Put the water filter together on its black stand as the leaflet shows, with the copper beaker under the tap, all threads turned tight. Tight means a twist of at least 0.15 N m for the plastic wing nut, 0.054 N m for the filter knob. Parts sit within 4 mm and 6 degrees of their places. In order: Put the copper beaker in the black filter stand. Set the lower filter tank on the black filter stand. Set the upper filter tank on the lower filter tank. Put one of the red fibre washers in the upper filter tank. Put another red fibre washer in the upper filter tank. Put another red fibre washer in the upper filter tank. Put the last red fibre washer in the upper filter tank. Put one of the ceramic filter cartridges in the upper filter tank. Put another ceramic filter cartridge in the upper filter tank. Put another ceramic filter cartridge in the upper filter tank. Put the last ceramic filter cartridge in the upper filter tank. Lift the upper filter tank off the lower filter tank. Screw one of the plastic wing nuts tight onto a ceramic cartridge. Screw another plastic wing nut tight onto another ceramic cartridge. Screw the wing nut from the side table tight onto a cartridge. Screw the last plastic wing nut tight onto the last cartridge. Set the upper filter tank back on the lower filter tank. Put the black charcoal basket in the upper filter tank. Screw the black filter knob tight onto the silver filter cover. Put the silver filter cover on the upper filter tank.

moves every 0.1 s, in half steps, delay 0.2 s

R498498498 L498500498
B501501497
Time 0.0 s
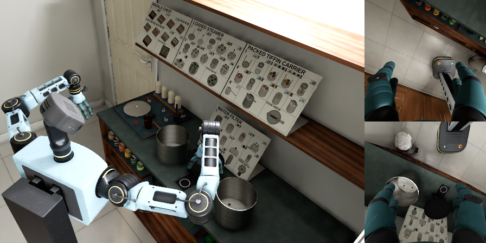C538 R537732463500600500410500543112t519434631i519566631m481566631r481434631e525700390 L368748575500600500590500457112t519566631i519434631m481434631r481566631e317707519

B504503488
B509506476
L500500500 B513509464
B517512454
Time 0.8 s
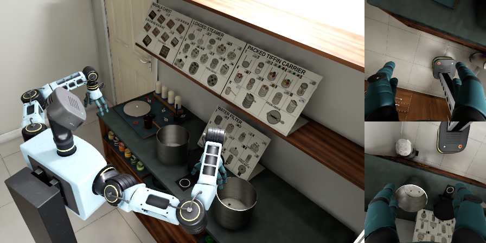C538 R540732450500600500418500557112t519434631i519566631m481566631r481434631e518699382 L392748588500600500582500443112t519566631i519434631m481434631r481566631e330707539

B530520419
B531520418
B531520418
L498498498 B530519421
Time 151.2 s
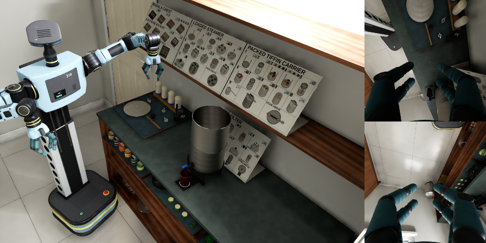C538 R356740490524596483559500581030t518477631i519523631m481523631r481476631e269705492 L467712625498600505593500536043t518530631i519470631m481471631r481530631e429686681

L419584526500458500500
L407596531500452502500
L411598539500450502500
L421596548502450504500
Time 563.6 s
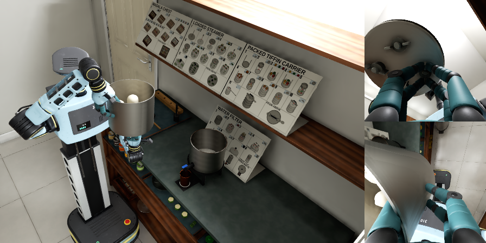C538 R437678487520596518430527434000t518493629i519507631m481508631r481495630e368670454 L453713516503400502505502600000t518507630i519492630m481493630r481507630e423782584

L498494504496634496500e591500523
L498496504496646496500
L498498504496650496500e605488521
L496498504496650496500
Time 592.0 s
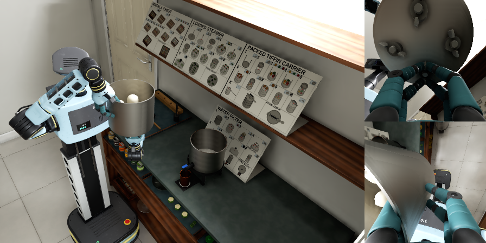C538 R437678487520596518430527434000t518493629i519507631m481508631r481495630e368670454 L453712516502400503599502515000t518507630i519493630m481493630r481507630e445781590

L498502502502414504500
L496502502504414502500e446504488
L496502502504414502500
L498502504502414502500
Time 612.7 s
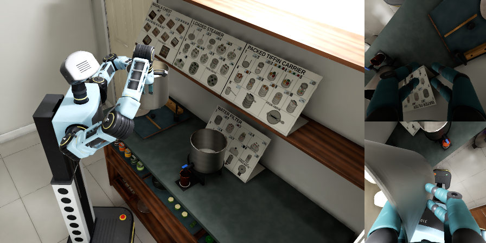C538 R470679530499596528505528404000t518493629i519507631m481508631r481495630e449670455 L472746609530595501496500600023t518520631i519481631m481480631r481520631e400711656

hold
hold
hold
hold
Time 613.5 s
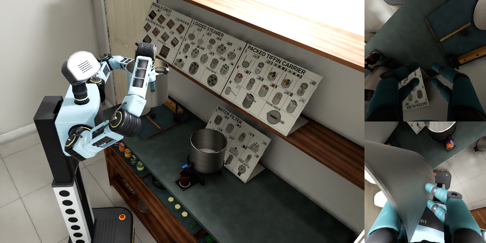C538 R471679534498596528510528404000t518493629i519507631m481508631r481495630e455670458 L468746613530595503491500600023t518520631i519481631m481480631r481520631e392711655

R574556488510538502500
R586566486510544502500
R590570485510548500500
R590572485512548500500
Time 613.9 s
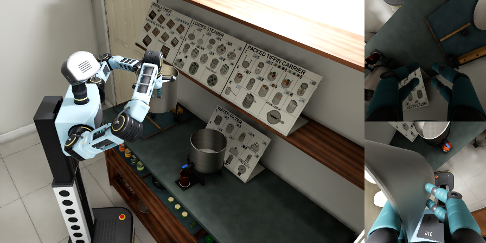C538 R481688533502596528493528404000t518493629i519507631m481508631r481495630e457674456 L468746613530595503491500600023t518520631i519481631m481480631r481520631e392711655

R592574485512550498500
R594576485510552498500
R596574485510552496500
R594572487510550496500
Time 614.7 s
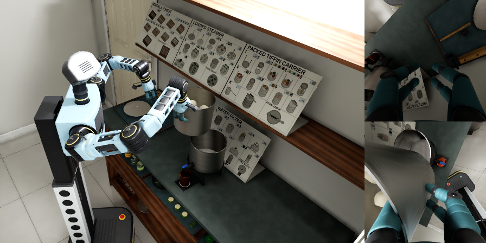C538 R515716529516596525442529424000t518493629i519507631m481508631r481495630e463685454 L468746613530595503491500600023t518520631i519481631m481480631r481520631e391711655

R556538492508532492500
R536522493508520490500
R516506494508510490500
hold
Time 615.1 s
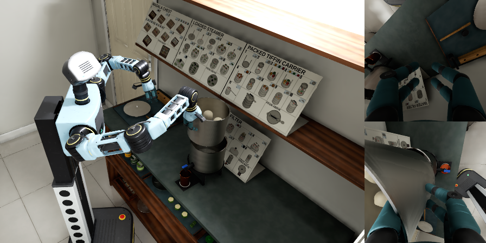C538 R528727528521596520426529440000t518493629i519507631m481508631r481495630e466689459 L468746613530595503491500600023t518520631i519481631m481480631r481520631e391711655

R496488498
hold
R496488498506500490500
R496488498
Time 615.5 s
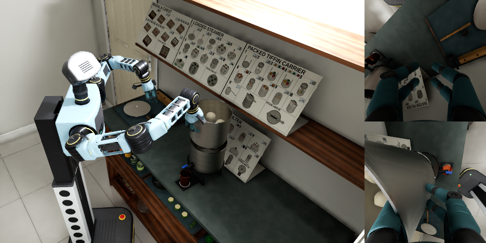C538 R529728528522595520424530442000t518493629i519507631m481508631r481495630e466690459 L468746613530595503491500600023t518520631i519481631m481480631r481520631e391711655

R496488496504500488500
hold
hold
hold
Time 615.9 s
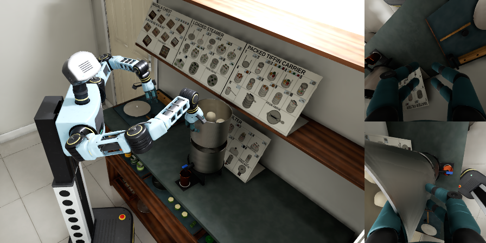C538 R529728528524595520425531442000t518493629i519507631m481508631r481495630e466689459 L468746613530595503491500600023t518520631i519481631m481480631r481520631e391711655

hold
R496494498
R498498500504500490500
R498508502
R500514502
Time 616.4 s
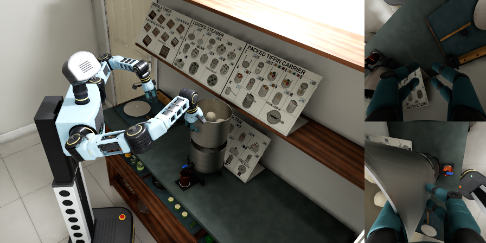C538 R529728528524595520425531442000t518493629i519507631m481508631r481495630e466689459 L468746613530595503491500600023t518520631i519481631m481480631r481520631e391711655

R498520502
R500520502
R500514502
R498508500
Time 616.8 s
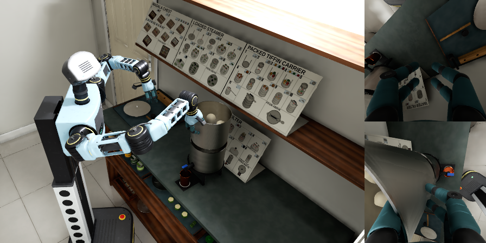C538 R530733529525595519425532442000t518493629i519507631m481508631r481495630e467691459 L468746613530595503491500600023t518520631i519481631m481480631r481520631e391711655

hold
hold
hold
hold
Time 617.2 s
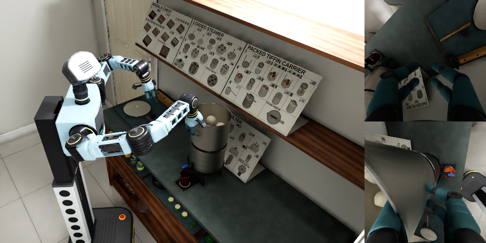C538 R530736529525595519425532442000t518493629i519507631m481508631r481495630e467692459 L468746613530595503491500600023t518520631i519481631m481480631r481520631e391711655

R496492498
R496494496
R496498496
R496500496
R496502496
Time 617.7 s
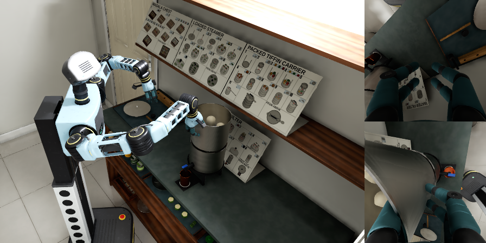C538 R530736529525595519425532442000t518493629i519507631m481508631r481495630e467692459 L468746613530595503491500600023t518520631i519481631m481480631r481520631e391711655

R496502496
R496502496
R496502498
R496502498
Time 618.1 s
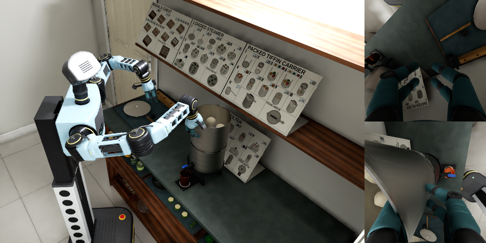C538 R531738529525595519425532442000t518493629i519507631m481508631r481495630e467693459 L468746613530595503491500600023t518520631i519481631m481480631r481520631e391711655

R496502498
R496502498
R496502496
R496502496
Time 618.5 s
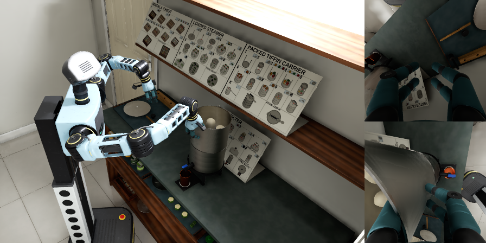C538 R531740529525595519425532442000t518493629i519507631m481508631r481495630e468694459 L468746613530595503491500600023t518520631i519481631m481480631r481520631e391711655

R494490496m500460467r500538465
R496490498
hold
hold
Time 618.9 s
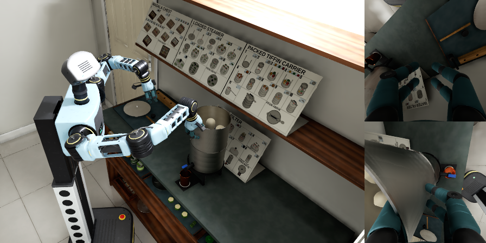C538 R530741529526595520425532442000t518493629i519507631m481508631r481495630e468694458 L468746613530595503491500600023t518520631i519481631m481480631r481520631e391711655

hold
hold
R498498498500500500500t500521487i500465474m500466476r500533474
Rt500508496i500485492m500485493r500514492
R498498498500500498500t500499500i500501500m500501500r500499500
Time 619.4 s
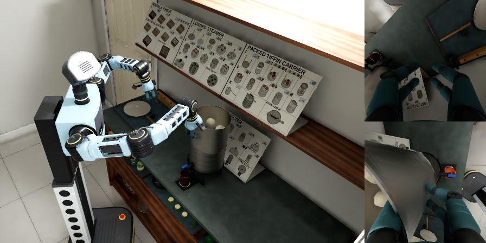C538 R530741529525595520425532442000t518493629i519507631m481508631r481495630e468694458 L468746613530595503491500600023t518520631i519481631m481480631r481520631e391711655

Rt500497500i500503500m500503500r500497500
Rt500496500i500505500m500505500r500496500
Rt500485501i500515500m500514500r500484500
Rt501483501i500517500m500515500r500481500
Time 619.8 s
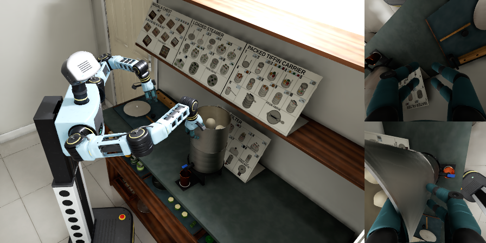C538 R530740529525595519425531442003t518490630i519510631m481511631r481492631e468694460 L468746613530595503491500600023t518520631i519481631m481480631r481520631e391711655

Rt501488501i500511500m500510500r500486500
Rt500497500i500504500m500504500r500495500
hold
Rt500502500m500499500
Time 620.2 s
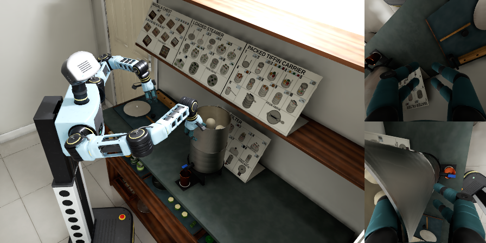C538 R530741529526595519425532442033t519475631i519524631m481524631r481476631e468694459 L468746613530595503491500600023t518520631i519481631m481480631r481520631e391711655

Rr500501500
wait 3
R498486498 L502506508500498500500t500505500i500495500m500496500r500505500
R498468498 L507518520500494500500
R498432498 L517538542500486500500m500496500r500504500
R496402496500502500500 L524554561500480500500
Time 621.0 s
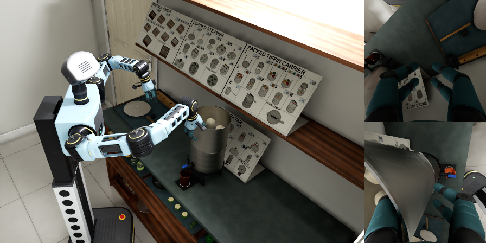C538 R531740529526595519425532442030t519477631i519523631m481523631r481477631e468694459 L468746613530595503490500600027t518522631i519479631m481479631r481522631e391711655

R488388486500510502500 L534572583500472500500
R479394473502520504500 L537582595502470500500
R461426449502540508500 L543588601502468500500
R448458424504558512500 L547586603502466500500
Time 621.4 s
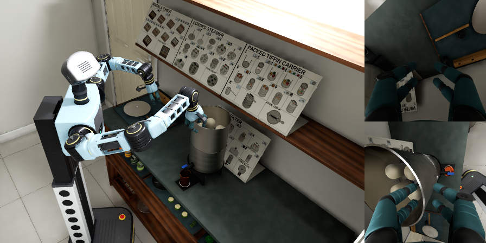C538 R530724528526595519424532444030t519477631i519523631m481523631r481477631e466689461 L473756624529596505478501598033t518525631i519476631m481476631r481524631e389712655

R433496400508578516500 L557578602502466498500
R423522386509590518500 L569568600502466498500
R417542378513600518500e453506383 L583556598502466498500
R413554375515604518500e443514382 L593546597502466498500
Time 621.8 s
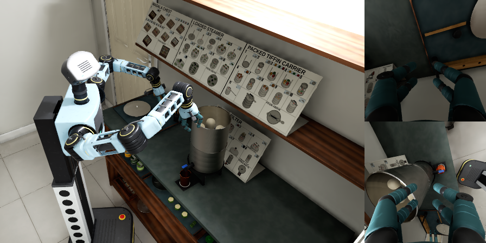C538 R521718516525596513407528474030t519477631i519523631m481523631r481477631e462684452 L482770642527596511460501592033t518525631i519476631m481476631r481524631e392714655

R415560378518604517500 L591538591502468498500
R415560382518600515500 L584530580504472498500
R417560384518598511500 L566520560504478498500e579516476
R417560384520598507500 L545512541502484498500e557504482
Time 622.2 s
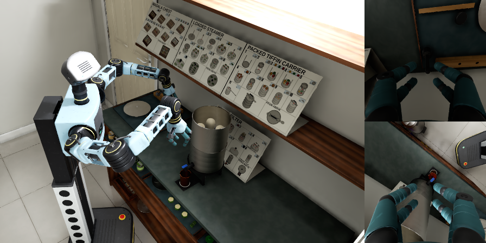C538 R508726496523597508408519533030t519477631i519523631m481523631r481477631e453686432 L497779659524596515443501582033t518525631i519476631m481476631r481524631e405718654

R417560386520598503500 L523506521502490498500e536504487
R415560386520596501500 L510500508e518504493
R419558392520594499500 Le508502496
R425554400518586499500
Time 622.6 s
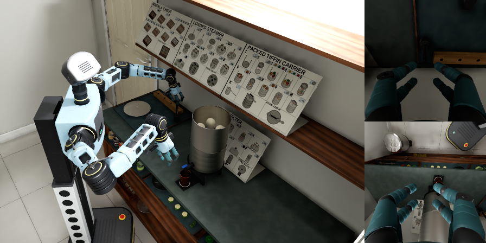C538 R495736476525597506440510580030t519477631i519523631m481523631r481477631e439695414 L505781666522596518436500577033t518525631i519476631m481476631r481524631e416720651

R442544422514568498500
R459530447508548498500
R477518473
hold
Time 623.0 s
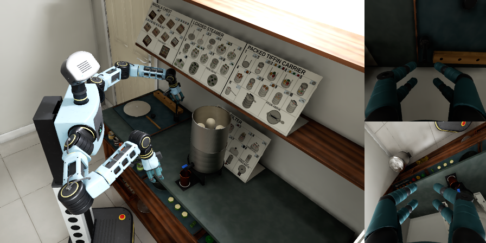C538 R484744460529596504483501598030t519477631i519523631m481523631r481477631e420708403 L505781666523596519436500577033t518525631i519476631m481476631r481524631e416720650

R496502498
R498500498500502500500
hold
hold
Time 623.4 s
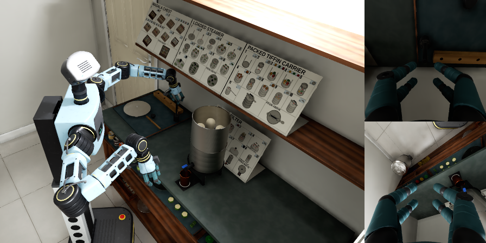C538 R482746458529596503490500600030t519477631i519523631m481523631r481477631e416711402 L505781666523596519436500577033t518525631i519476631m481476631r481524631e416720650

hold
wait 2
R498500502 L500498502
hold
hold
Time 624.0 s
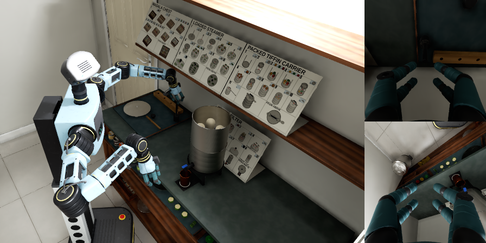C538 R482746458529596503491500600030t519477631i519523631m481523631r481477631e416711402 L505781666523596519436500577033t518525631i519476631m481476631r481524631e416720650

R498500500
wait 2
L498510500
L500522502
L504538504
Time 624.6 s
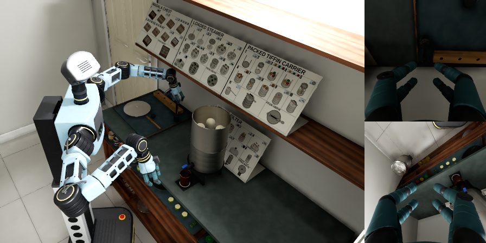C538 R482746458529596503491500600030t519477631i519523631m481523631r481477631e416711402 L505781666523596519436500577033t518525631i519476631m481476631r481524631e417720650

L508546504
L506542504
L504528502
hold
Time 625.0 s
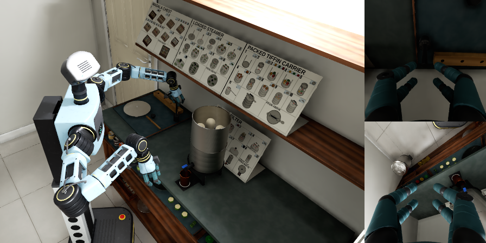C538 R482746458529596503491500600030t519477631i519523631m481523631r481477631e416711402 L506788667523596519436500577033t518525631i519476631m481476631r481524631e418722649

hold
L498500500
hold
hold
hold
